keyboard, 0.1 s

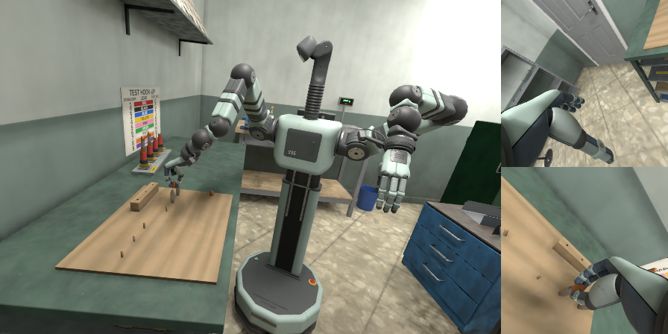R -239 364 746, 0 100 0, -98 1 18, 9, tips 13 27 104, 20 48 105, 5 49 106, -8 35 48. L 335 213 478, 0 100 0, 41 0 91, 81, tips 13 10 103, 18 -89 104, 3 -89 105, -11 -90 102. Base. Camera 455, 4 34 94, 99 -11 0

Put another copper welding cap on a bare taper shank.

R> a2 f2 w1 x9
